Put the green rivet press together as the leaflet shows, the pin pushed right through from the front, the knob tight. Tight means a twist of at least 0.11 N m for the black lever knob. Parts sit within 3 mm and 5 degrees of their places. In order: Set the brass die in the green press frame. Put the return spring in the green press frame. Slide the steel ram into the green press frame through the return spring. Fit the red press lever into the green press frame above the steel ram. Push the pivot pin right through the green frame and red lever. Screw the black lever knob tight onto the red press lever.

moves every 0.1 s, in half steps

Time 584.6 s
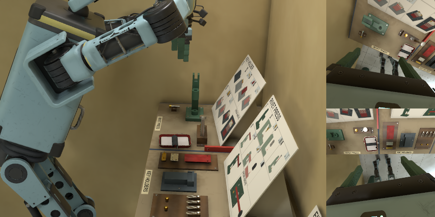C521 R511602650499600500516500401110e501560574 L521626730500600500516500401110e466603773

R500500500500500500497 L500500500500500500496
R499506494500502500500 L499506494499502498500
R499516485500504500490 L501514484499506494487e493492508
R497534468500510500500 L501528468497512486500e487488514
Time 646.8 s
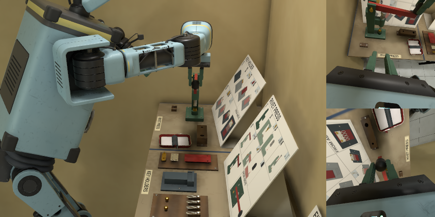C521 R532647703500600502402500521031e518592626 L485648744568572486479500402024e375604777

R499500503501610502500
R499500503503610501500
R499500503503610501500
R501500502503608501500
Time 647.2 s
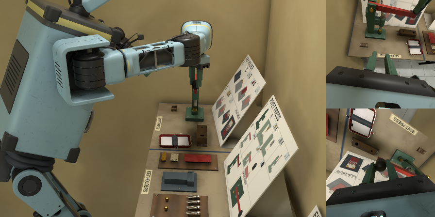C521 R532647703500600502441499581031e518592626 L485649744568572486479500402024e375604777

R501500502501608502500
R501500502502610504500
R499500503501610502500
R499500503501610502500
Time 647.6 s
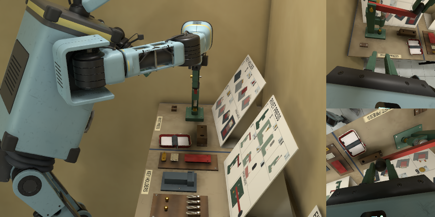C521 R532647703500600502530498595031e518592626 L485649744568572486479500402024e375604777

R499500503501608502500e497490499
R501500502501608502500
R500500500501610502500
R500500500503594501508
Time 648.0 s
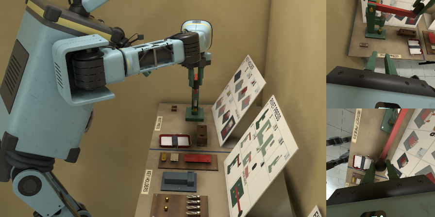C521 R532647703500600502586499551031e518590626 L485649744568572486479500402024e375604777

R500500500500516500500
R500500500500436500500
R500502500499398498500
R500500500499392498500
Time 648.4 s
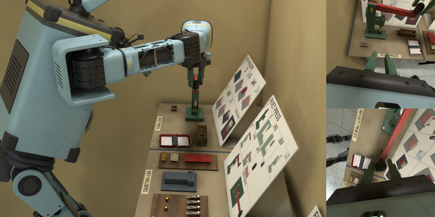C521 R532647703500600502577499564039e518591626 L485649744568572486479500402024e375604777

R500500500499390498500
R500500500499390498500
R500500500499392498500
R500500500499392498500
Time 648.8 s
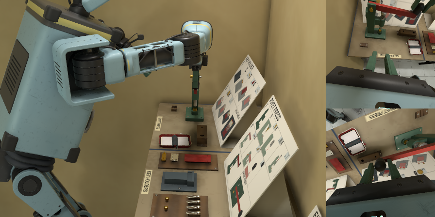C521 R532647703500600502515498599039e518591626 L485649744568572486479500402024e375604777

R500500500498390496500
R500500500498392496500
R500500500499392498500
R500500500499390498500
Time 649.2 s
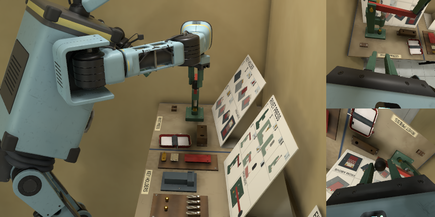C521 R532647703500600502430499571039e518592626 L485649744568572486479500402024e375604777

R500500500499390498500
R500500500499392498500
R500500500499392498500
R500500500499390498500
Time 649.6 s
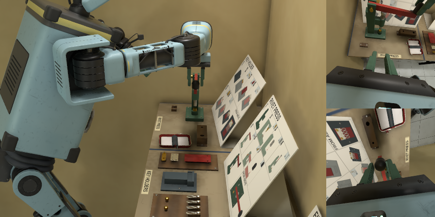C521 R532647703500600502400500496039e518592626 L485649744568572486479500402024e375604777

R500500500499390498500
R500500500499390498500
R500500500499390498500
R500500500499392498500
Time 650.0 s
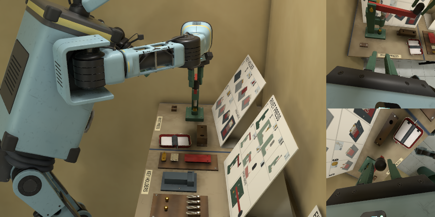C521 R532647703500600502436502423039e518593625 L485649744568572486479500402024e375604777

R500500500499392498500
R500500500499390498500
R500500500499390498500
R500500500498392496500
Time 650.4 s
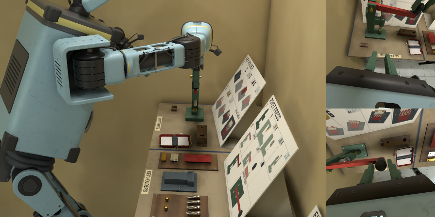C521 R532647703500600503513503401039e518593625 L485649744568572486479500402024e375604777

R500500500498392496500
R500500500499390498500
R500500500499390498500
R500500500499400498500
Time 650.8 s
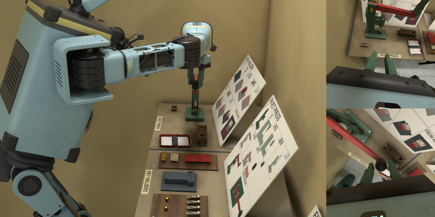C521 R532647703500600503582502443039e518594625 L485649744568572486479500402024e375604777

R500500500499436498500
hold
hold
hold
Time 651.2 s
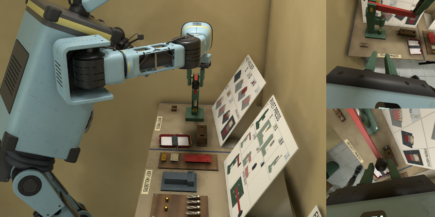C521 R532647703500600503595501468039e518594625 L485649744568572486479500402024e375604777

R500500500500546500489
R500500500501592502500
R500500500501608502500
R500500500502610504500
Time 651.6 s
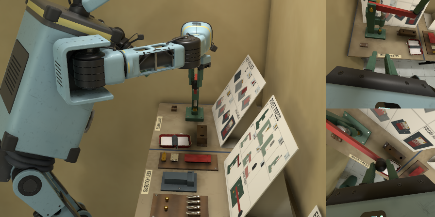C521 R532647703500600502564502423031e518594625 L485649744568572486479500402024e375604777

R501500502502608504500
R501500502501608502500
R498500501501610502500
R499500503501610502500
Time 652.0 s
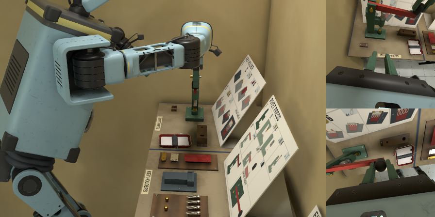C521 R532647703500600502487502401031e518594626 L485649744568572486479500402024e375604777

R501500502501610502500
R499500503503610501500e501492497
R499500503503608501500
R499500503504608503500
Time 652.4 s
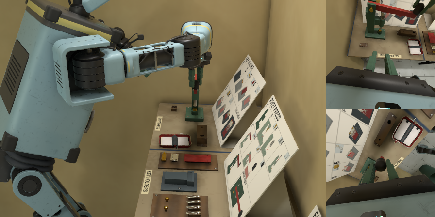C521 R532647703500600502424501435031e518593626 L485649744568572486479500402024e375604777

R501500502503610501500
R502500504501608502500
R502500504501608502500
R499502503503610501500
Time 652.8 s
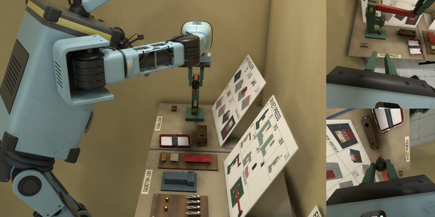C521 R532647703500600501402500521031e518592626 L485648744568572486479500402024e375604777

R499502503503610501500
R499500503503610501500
R499500503501610502500
R501500502501608502500
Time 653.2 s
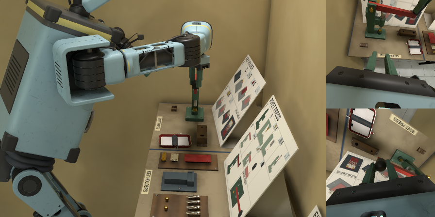C521 R532647703500600502450499587031e518592626 L485649744568572486479500402024e375604777

R501500502501608502500
R501500502503610501500
R501500502501608502500
R501500502501608502500e496490502
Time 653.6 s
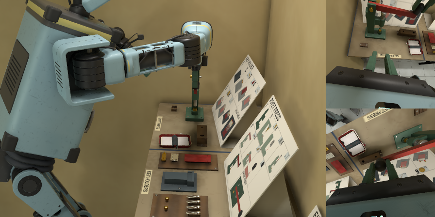C521 R532647703500600502530498596031e518592626 L485649744568572486479500402024e375604777

R499500503501610502500
R498500501501608502500
R500502500501610502500
R501500502501594502508
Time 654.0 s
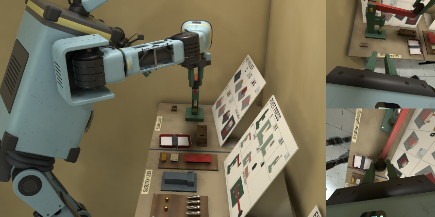C521 R532647703500600502590499543031e518590626 L485649744568572486479500402024e375604777

R501500502500518500500
R500500500500436500500
R499500498499398498500
R502500499499390498500
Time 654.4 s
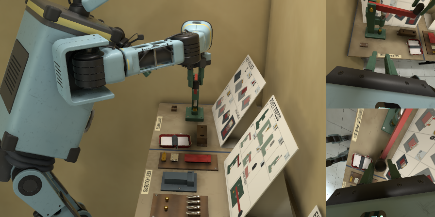C521 R532647703500600502577499564039e518591626 L485649744568572486479500402024e375604777

R500500500499390498500
R500500500499390498500
R500500500499390498500
R500500500499390498500
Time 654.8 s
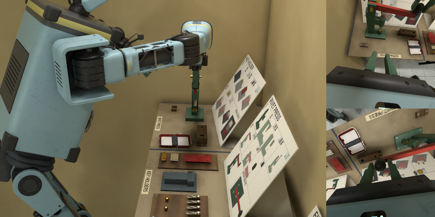C521 R532647703500600502504498600039e518592626 L485649744568572486479500402024e375604777

R500500500499392498500
R500500500499392498500
R500502500499390498500
R500502500501392497500
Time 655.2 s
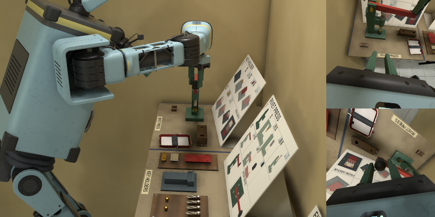C521 R532647703500600502429499570039e518592626 L485649744568572486479500402024e375604777

R500500500501392497500
R500500500499392498500
R500500500498390496500
R500500500498390496500
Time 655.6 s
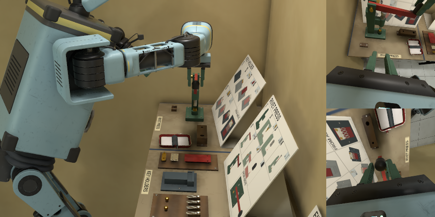C521 R532647703500600502400500506039e518593626 L485649744568572486479500402024e375604777

R500500500499390498500
R500500500499392498500
R500500500499390498500
R500500500499390498500
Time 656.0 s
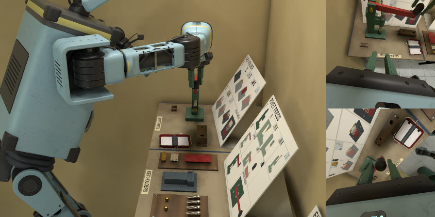C521 R532647703500600503436502423039e518593625 L485649744568572486479500402024e375604777

R500500500499392498500
R500500500499392498500
R500500500498390496500
R500500500498390496500
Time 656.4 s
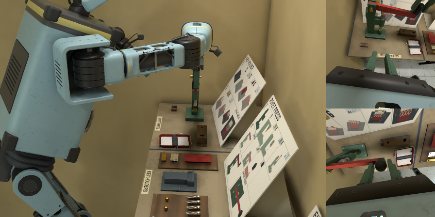C521 R532647703500600503513503401039e518593625 L485649744568572486479500402024e375604777

R500500500497392499500
R500500500497390499500
R498500501499390498500
R500500500499398498500
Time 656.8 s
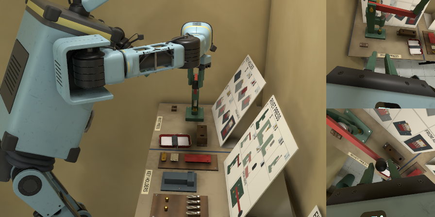C521 R532647703500600502576502435039e518594626 L485649744568572486479500402024e375604777

R500500500499438498500
R500500500499478498500
hold
hold
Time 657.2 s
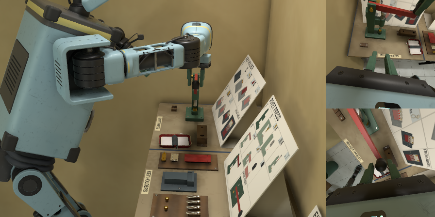C521 R532647703500600502595500468039e518594626 L485649744568572486479500402024e375604777

R500500500501546502489
R500500500501592502500
R500500500501608502500
R500500500501610502500
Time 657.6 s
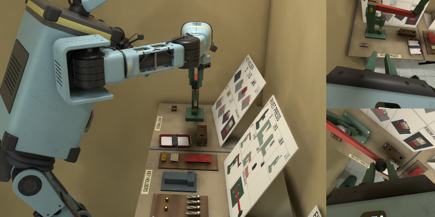C521 R532647703500600502564501424031e518594626 L485649744568572486479500402024e375604777

R500500500501610502500
R500500500501610502500
R500500500503608501500
R501500502503608501500
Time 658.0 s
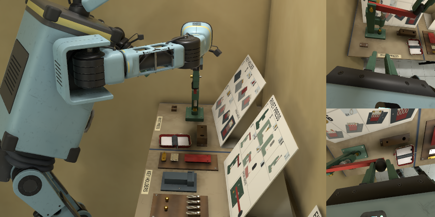C521 R532647703500600502487502401031e518594625 L485649744568572486479500402024e375604777

R499500503501610502500
R499500503502610504500
R499500503504608503500e502492499
R499500503503610501500
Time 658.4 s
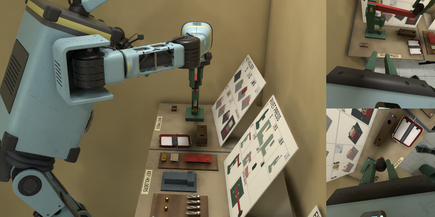C521 R532647703500600502418501443031e518593625 L485649744568572486479500402024e375604777

R500500504501610502500
R500500504501608502500
R500500504503608501500
R500500504503610501500
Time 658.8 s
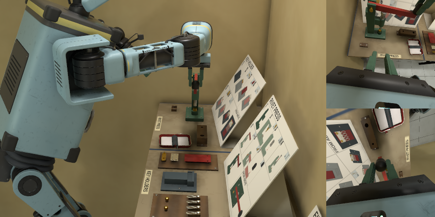C521 R532647703500600501402500521031e518592626 L485649744568572486479500402024e375604777

R500500504503610501500
R500500504503610501500
R500500504503610501500
R500502504501608502500
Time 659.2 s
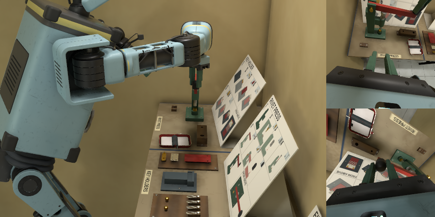C521 R532647703500600502450499587031e518592626 L485649744568572486479500402024e375604777

R499500503501608502500
R499500503501610502500
R501500502504610503500
R501500502504610503500
